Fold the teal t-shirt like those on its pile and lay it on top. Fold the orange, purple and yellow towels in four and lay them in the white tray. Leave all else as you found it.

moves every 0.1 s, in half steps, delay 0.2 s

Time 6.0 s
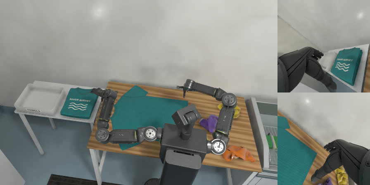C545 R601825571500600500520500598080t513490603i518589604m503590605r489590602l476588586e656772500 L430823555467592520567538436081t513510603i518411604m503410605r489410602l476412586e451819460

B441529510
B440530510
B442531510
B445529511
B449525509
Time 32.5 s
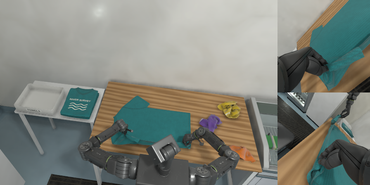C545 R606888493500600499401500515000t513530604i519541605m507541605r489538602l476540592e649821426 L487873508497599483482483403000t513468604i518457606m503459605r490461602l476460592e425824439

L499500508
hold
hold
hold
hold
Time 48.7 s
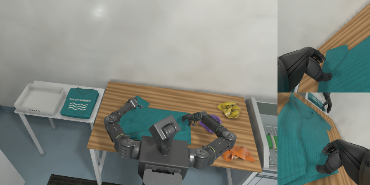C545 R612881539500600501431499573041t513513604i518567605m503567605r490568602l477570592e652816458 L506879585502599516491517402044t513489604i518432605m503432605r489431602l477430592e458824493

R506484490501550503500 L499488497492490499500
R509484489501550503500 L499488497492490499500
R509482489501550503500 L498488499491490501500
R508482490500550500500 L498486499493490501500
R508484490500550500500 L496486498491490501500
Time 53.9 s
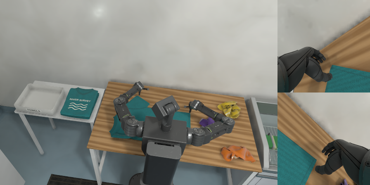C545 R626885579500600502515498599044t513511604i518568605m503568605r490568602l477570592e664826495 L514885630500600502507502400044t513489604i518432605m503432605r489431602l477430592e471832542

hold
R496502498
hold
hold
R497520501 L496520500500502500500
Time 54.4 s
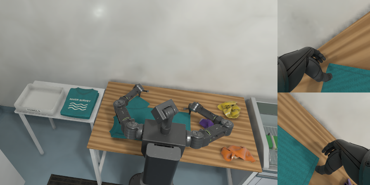C545 R627890579500600502516498599044t513511604i518568605m503568605r490568602l477570592e664832495 L514890629500600502507502400044t513489604i518432605m503432605r489431602l477430592e471838542

R497536503 L491536501500506500500
R498548506500498500500 L488548502500508500500
R498552506 L487552501500508500500
R498554506 L487552501500508500500
R498552506 L487550499500508500500
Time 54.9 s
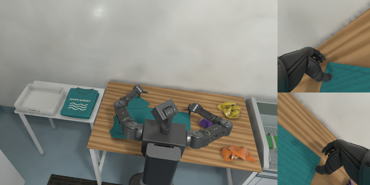C545 R627894579500600502515498599044t513511604i518568605m503568605r490568602l477570592e663834495 L513895630500600502505502400044t513489604i518432605m503432605r489431602l477430592e471840542

R498542504 L489540500
R497530501 L494530500
R498522499 L496522498
R496516498 L498518499
R496516498 L498516499
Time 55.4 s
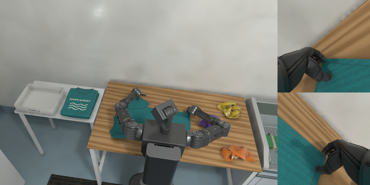C545 R627903581500600502515498599044t513511604i518568605m503568605r490568602l477570592e661838497 L512903630500600502500502400044t513489604i518432605m503432605r489431602l477430592e473844541

R497514497 L498516499
R497512497
hold
Rt500499501
hold
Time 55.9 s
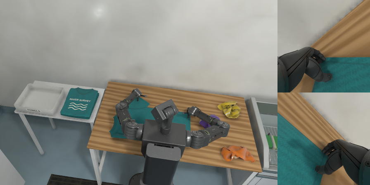C545 R627906581500600502515498599043t513512604i518568605m503568605r490568602l477570592e660839497 L512905630500600502500502400044t512489604i518432605m503432605r489431602l477430592e474845541

Li500501500
hold
Rt500504500i500495500m500495500r500495500l500497500 Lt500495500i500505500m500505500r500505500l500504500
R498508495 L497510497
R497508492i500495500m500495500r500495500l500497500 L497510492i500505500r500505500l500504500
R498508490t500504500i500495500m500495500r500494500l500497500 L497510492i500505500m500505500r500505500l500504500
R498508490t500504500i500495500m500495500r500494500l500497500 L497510492t500496500i500505500m500505500r500505500l500504500
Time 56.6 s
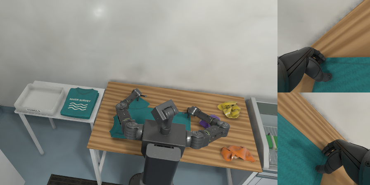C545 R627906581500600502515498599040t512512605i518566605m503566605r490566603l477568592e660839497 L512905630500600502500502400042t512488604i518434605m503434605r489434602l477432592e475845541

R498508490t500504500i500495500m500495500r500494500l500497500 L497510492t500496500i500505500r500505500l500504500
R496508490t500504500i500495500m500495500r500494500l500497500 L498510490i500505500m500505500r500505500l500504500
R495508491i500495500m500495500r500494500l500497500 L496510490t500496500i500505500m500505500r500505500l500505500
R495508491t500503500i500495500m500495500r500494500l500496500 L498510490i500505500r500505500l500505500
R495508491t500503500i500495500m500495500r500494500l500496500 L496510490t500497501i500506500m500505500r500505500l501506500
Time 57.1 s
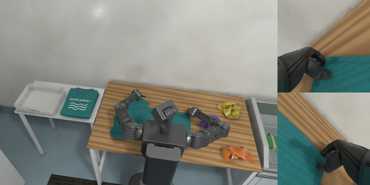C545 R627906579500600502515498599026t513519604i518557605m503557605r490557603l477564592e661839496 L512905628500600502500502400029t512483604i517441605m503441605r489442602l476439592e473845540

R498508490i500495500m500495500r500494500l500496500 L496510490t500497501i500506500m500505500r500506500l501506500
R498506490t500502501i500495500m500495500r500494500l500495500 L496510490t500497501i500506500m500505500r500506500l500506500
R496506490t500502501i500495500m500495500r500494499l500495500 L498510490t500496500i500506500m500505500r500506500l500506500
R496506490t500502501i500494500m500495500r500494499l500494500 L498510490t500496500i500506500m500505500r500506500l500506500
R496508490t500503501i500494500m500495500r500494500l500494500 L498510490t500496500i500507500m500505500r500506500l500506500
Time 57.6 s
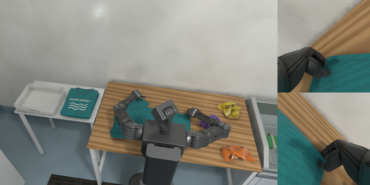C545 R626906577500600502515498599013t513524604i518550605m504550605r489548603l477558592e662839495 L512905627500600503500503400015t513476604i517448606m503449605r489450602l477447592e471845539

R496508488t500504500i500494499m500494499r500495500l500494500 L496510490t500496500i500507499m500505500r500506500l500506500
Rt500505500i500493498m500494499r500496500l501494500 Lt500496500i500508499m500505500r500506500l500506500
Rt500505500i500493498m500494499l501494500 Lt500495500i500507498m500505500r500505499l500506500
Rt500505500m500494500l500494499 Lt500496500m500505500
Rt500501500l500494499 L497510497t500495500i500505499m500505500
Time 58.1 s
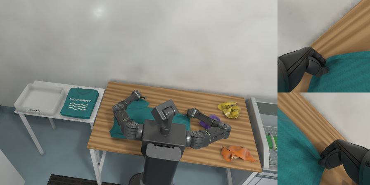C545 R626906576500600503515497599002t513529604i518544606m503544606r489540602l476549592e662839494 L512905625500600503500503400002t512470604i518456606m503456605r489459603l476456592e469846539

Rt500508498m500497498l500495500 Lt500496500i500501500m500503500
Rt502521492i498489496m501493496 Lt501486495i499508497m500504498
Rt504532484i498483492m501491494 Lt503473488i498515493m501508495
Rt504534482i497480491m501489494 Lt505465481i497520490m501511494
hold
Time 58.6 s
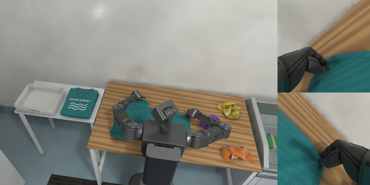C545 R626906575500600503514497599001t513530605i518544606m503543606r489539602l476541592e662839494 L512905625500600502500502400000t512469605i518457606m503459606r489462602l476460592e469846538

Rt505534482
hold
hold
R495506496 L496506498
R495502496 L496500498
R495500496 L494494498
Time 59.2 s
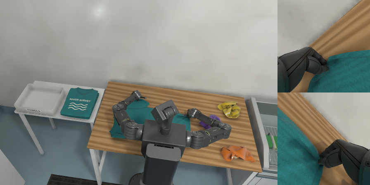C545 R626906575500600503515497599000t514530605i519543606m507543606r489539602l477540592e662839493 L512905624500600502500502400000t513467605i519457606m505460606r489462602l476460592e469846538

R495496496 L493490495
R496494494 L493484495e500484506
R498490495e511486489 L493482495
R496488494503500499500 L494474489503502499500
R497488492504498500500 L494466482504502500500
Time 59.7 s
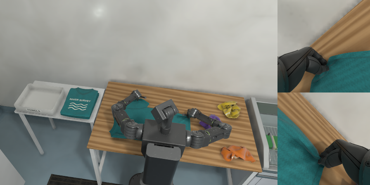C545 R626905575500600502515498599000t514530605i519542606m507543607r489539602l477540592e663839493 L511903624500600502500502400000t513467605i519457606m505460606r489462602l476460592e467845538

R495488491507498499500 L494460478507502499500
R496486490507500499500 L495456476507502499500
R496486490507500499500 L495456476507502499500
R496488490507500499500 L494458478506502500500
R496492494 L496472483504502500500
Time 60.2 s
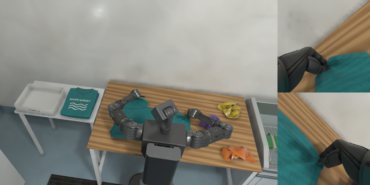C545 R626902574501600506514494599000t514530605i519542606m507543607r489539602l477540592e664837492 L510896621500600506499506400000t513467605i519457606m505460606r489462602l476460592e461842536

L496486490
hold
hold
hold
hold
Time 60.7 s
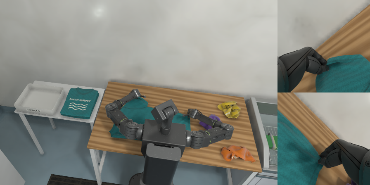C545 R626901573501600508514491599000t514530605i519543606m507543607r489539602l477540592e665837490 L510891618500600508498508400000t513467605i519457606m505460606r489462602l476460592e456840535

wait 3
R496496494503500499500 L495488487503502499500
R496492490507500499500 L494476474506502500500
R495490485507500499500 L492466462509504499500
R495488485507500499500 L492462458509504499500
R495488485507500499500 L492462458507504499500
R495490487509500499500 L492462458507504499500
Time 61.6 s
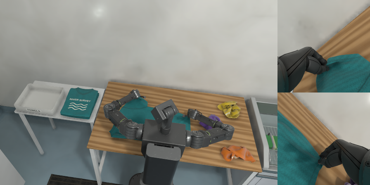C545 R626899572502599512514488598000t514530605i519543606m507543607r489539602l477540592e666837489 L509887614500599512497512401000t513467605i519457606m505460606r489462602l476460592e453839533

R495490487509500499500 L491466453507504499500
R495490485509500499500 L489470448507504499500e476484486
R494490482507500499500 L489474443507504499500
R494492482507500499500 L489474443506504500500
R494494482507500499500 L489474443507504499500
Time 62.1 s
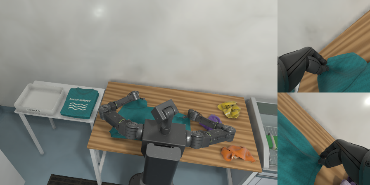C545 R625897570502598517514483597000t514531605i519543606m507543607r489539602l477540592e667837486 L508879605501598517494518402000t513467605i519457606m505460606r489462602l476460592e444837527

R496494483509500499500 L489474443507504499500
R494494482509500499500 L488480441507506499500
R494496482507500499500 L489486439507506499500
R494498482507500499500 L489490439509506499500
R494498482508500497500 L489492437509506499500
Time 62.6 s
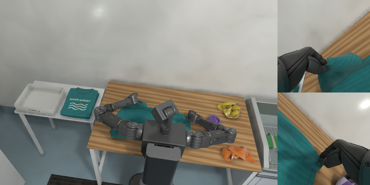C545 R625895566503597523514477596000t514531605i519543606m507543607r489539602l477540592e668837482 L507874594502597523491523403000t513467605i519457606m505460606r489462602l476460592e437834520

R494498482510500498500 L489492439507506499500
R494498482 L488494441507506499500
R495498487506500500500 L490496457
Rm497488493
hold
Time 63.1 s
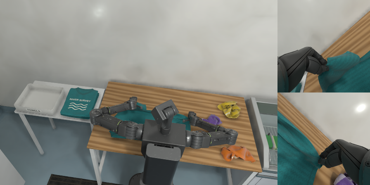C545 R624894563504596528514472595000t514531605i519543606m507543607r489539602l477540592e669837479 L505872582504596528487529405000t513467605i519457606m505460606r489462602l476460592e430831512

hold
hold
Rt504534482m500487493
hold
hold
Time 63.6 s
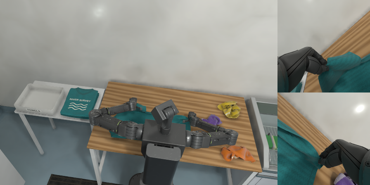C545 R624894563504596529514471595000t513531605i519543606m504544607r489539602l477540592e669837478 L505871580504596529487529405000t513467605i519457606m505460606r489462602l476460592e429830510

hold
R497502501 L497504501 B499500500
R498502504 L498504504 B498500500
R498502506 L498502506 B497500500
R499500508 L498502510 B496500500
R499500513 L499502513 B494500500
R500500515 L500502515 B493500500
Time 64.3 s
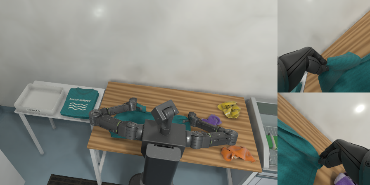C545 R624894563504596529514471595000t513531605i519543606m504543607r489539602l477540592e669837478 L505872580504596529487529405000t513467605i519457606m505460606r489462602l476460592e429831509

R499500517 L499502517 B492500500
R500500522 L500502522 B491500500
R500500526 L501502524e523508533 B490500500
R502500527 L500502526e526504537 B489500500
R501500529501500498500 L501502529e526506537 B488500500
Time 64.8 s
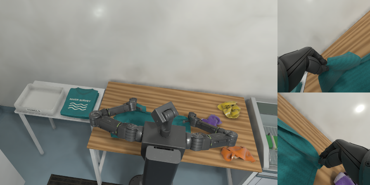C545 R624895562504596529514471595000t513531605i519543606m504543607r489539602l477540592e668838476 L505871579504596529487529405000t513467605i519457606m505460606r489462602l476460592e430831507

R502500531e497494512 L502502531 B488500500
R501500533 L501502533 B487500500
R502500536 L502502536 B486500500
R502500536 L502502536 B485500500
R502500538 L502500538 B485500500
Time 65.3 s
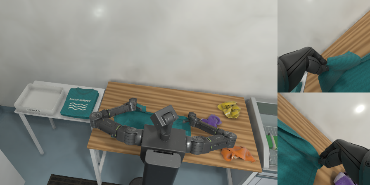C545 R624894562504596529513471595000t513531605i519543606m504543607r489539602l477540592e665838474 L505871579504596529487529405000t513467605i519457606m505460606r489462602l476460592e431832504

R503500540 L503502540 B484500500
R502500542 L502502542 B484500500
R505500541 L504502543 B484500500
R504500543 L504502543 B483500500
R504500543 L504502543 B483500500
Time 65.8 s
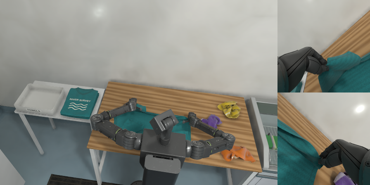C545 R624895562504596529513471595000t513531605i519543606m504543607r489539602l477540592e662839470 L504872579504596529487529405000t513467605i519457606m505460606r489462602l476460592e433833500

R504498543 L504502543 B483500500
R504498543 L504502543 B483500500
R504500543 L504502543 B483500500
R504500543e489494521 L504502543 B484500500
R502500542 L504502543 B484500500
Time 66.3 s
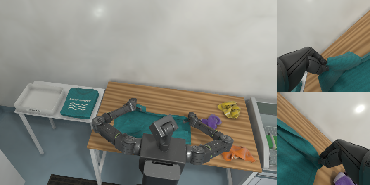C545 R624895562504596529513471595000t513531605i519543606m504544607r489539602l477540592e657839466 L504872579504596528487529405000t513467605i519457606m505460606r489462602l476460592e437834496

R503500540 L502502542 B484500500
R503500540 L503500540 B484500500
R504500538 L502500538 B485500500
R502500536 L504500536 B486500500
R503500534 L502502536 B487500500
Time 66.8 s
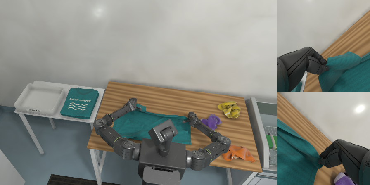C545 R624895562504596529513471595000t513531605i519543606m504544607r489539602l477540592e652839464 L504872579504596529487529405000t513467605i519457606m505460606r489462602l476460592e441835492

R501500533 L503502534e538494529 B487500500
R502500531 L500502530 B488500500
R502500527 L502500527 B489500500
R501500524 L500502526 B490500500
R499500523 L501502524 B491500500
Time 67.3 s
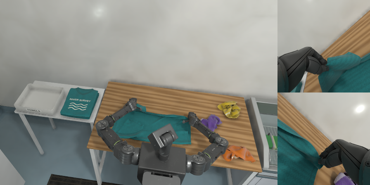C545 R624895562504596529513471595000t513531605i519543606m504544607r489539602l477540592e647839461 L504871579504596529487529405000t513467605i519457606m505460606r489462602l476460592e444834488

R500500520 L502502522 B492500500
R499500517 L501502518 B493500500
R501500513 L500502515 B494500500
R500500511 L500500511 B496500500
R499500508 L498502510 B497500500
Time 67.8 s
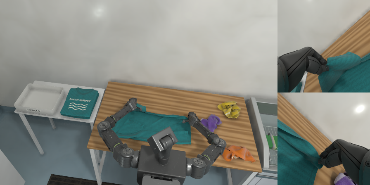C545 R624895562504596529513471595000t513531605i519543606m504544607r489539602l477540592e643839460 L504872579504596529487529405000t513467605i519457606m505460606r489462602l476460592e447834486

B498500500
R497500503
hold
hold
hold
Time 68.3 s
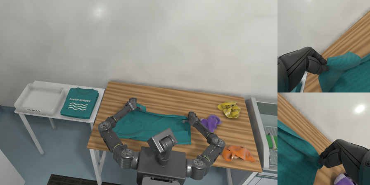C545 R624894563504596529513471595000t513531605i519543606m504544607r489539602l477540592e642839460 L504872580504596529487529405000t513467605i519457606m505460606r489462602l476460592e449834486

hold
R497500497
R498500495 L497502492
R498500490503500499500 L494504474503502499500
R496502483505500498500 L491506455507504499500
R496502479507500499500 L490508442507506499500
R495502476509500499500 L488510436507508499500
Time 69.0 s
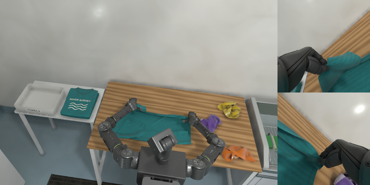C545 R624894563504595529513470595000t513531605i519543606m504544607r489539602l477540592e642839460 L504872579504596529487529405000t513467605i519457606m505460606r489462602l476460592e448835485

R495504476509500499500 L488512436507508499500
R496504479509500499500 L488514436508508497500
R495506481507500499500 L490518442508506497500
R494506482507500499500i497480490 L488522445508506497500
R495506485507500499500 L490528446507504499500
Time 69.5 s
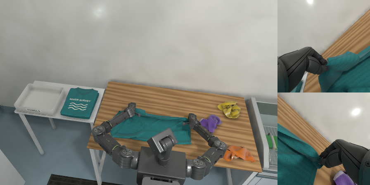C545 R624895559505594535513465593000t513531605i519543606m504544607r489539602l477540592e645842455 L503873567506594534483535408000t513467605i519457606m505460606r489462602l476460592e438837477

R494508484509500499500 L489530448507504499500
R495508485509500499500 L489530448507504499500
R495508485509500499500 L488530450508504497500e487510479
R495508485507500499500 L490534452508504497500
R496510488507500499500 L492536458507504499500
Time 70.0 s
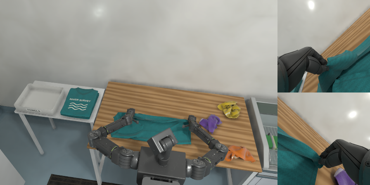C545 R623896556506592540513460591000t513531605i518543606m504544607r489539602l477540592e646845452 L501878556509592539480540411000t513467605i519457606m505460606r489462602l476460592e431839469

R496510488507500499500 L492540462505504498500
R496512490507500499500 L494540463505506498500
R496510490 L491540464505506498500
R496510490505500498500 L491542464505504498500
R496510488507500499500 L492548466505504498500
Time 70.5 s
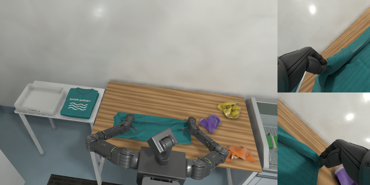C545 R623898554506589544513455588000t513531605i518543606m504544607r489539602l477540592e647848449 L500885548511589543478545413000t513467605i519457606m505460606r489462602l476460592e428841463

R496514488507500499500 L494556467505504498500
R496516488507500499500 L493562469505504498500
R496516490 L494558474505502498500
L495540481
L496522490503500499500
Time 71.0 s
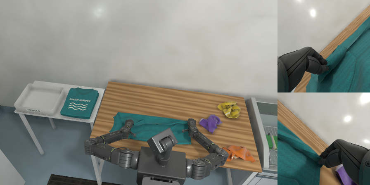C545 R623900552507587548512451586000t513531605i518543606m504544607r489539602l477540592e647851447 L499894541513588546476548416000t513467605i519457606m505460606r489462602l476460592e426845458

hold
hold
hold
L496502498
hold
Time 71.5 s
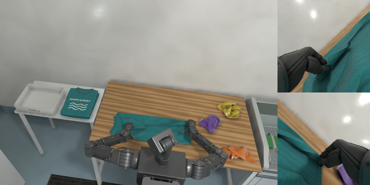C545 R623901552507587549512450586000t513531605i518543606m504544607r489539602l477540592e647852446 L499899539514587548476550417000t513467605i519457606m505460606r489462602l476460592e427848456

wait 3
R496498498491500501500t504533483i498481491m501488493r500501500 L497502501490500502500t504469483i497519491m500510494r500499501l500499500
R497496501480500502500t502517492i499496498m500500497r499510502l498507501 L498500504481500505500t502484492i498505497m499497498r499489502l498492501
R497494503472500504500t500492499i500516501m500514499r498525502l497523502 L498500506473500508500t500511500i500485501m499482501r498476502l498476502
R497494503468500504500t500477500i500525500m501525500r499528501l500530500 L498498506470500509500t500527500i500473500m500471500r500472501l499471500
R497494503467500506500t500472500i500529499m501525499r500524499l502525499e506448528 L498498506468500510500t500531501i500474499m501475500r500478499e518472546
R497494501467500506500t500479500i500518498m501516499r502512498 L500498504468500510500t500521500m501486499r502488498
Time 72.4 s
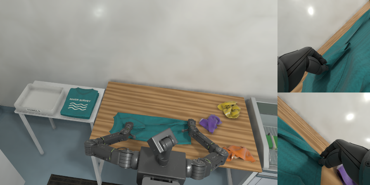C545 R623901552506591542513458590001t513533604i517546606m502547606r488548604l475547593e647849448 L499899539512591540475542413000t513465603i518454606m503455606r488452604l474453593e427846459

R497494501467500506500t500492500i500506499m501507499r502506498l502506498 L500498504468500508500t500507499m501493499r501494498l502493499
R497496501466500503500r501502499 L500500504468500508500i500499500l502496499
R497496501466500503500 L500498506468500508500
R497494503466500503500 L500498504466500508500
R497494501465500505500 L500498506466500510500
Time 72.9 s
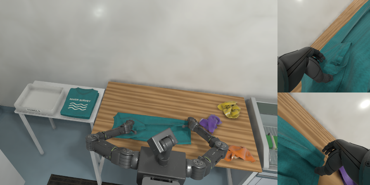C545 R623900552503598520514480597052t512507605i518572605m503571605r490571602l477573592e646840455 L499899540505598519473520406051t513493604i518428605m504429605r489429602l476427592e429840465

R496496500467500506500 L500500504466500510500
R496496500467500506500 L500500504468502510500
R495496502468500504500 L500500504470502509500
R496496500477500503500 L499500502478500506500
hold
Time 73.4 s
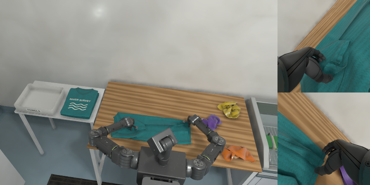C545 R623900552499600496515504599051t512507605i518571605m503571605r490571602l477574591e641835462 L499898541499600496472496404051t513493604i518429606m504429605r489429602l477427592e433837472

L498500499
hold
hold
hold
R491506496498500499500 L502506496497500501500
